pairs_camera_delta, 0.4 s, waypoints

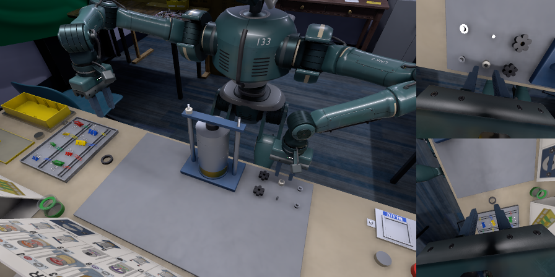R -308 -90 705, 2 72 69, -41 64 -65, 38. L 245 115 757, 2 71 70, -91 -27 31, 32. Base. Camera 672, -2 -71 -70

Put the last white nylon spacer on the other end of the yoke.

R: position x=+0 y=+0 z=+0 | L: position x=-2 y=+26 z=+18 rotation rx=+0.1 ry=-0.2 rz=-0.2 grip=-4 | base forward=+0 left=+0 turn_left=+0.0
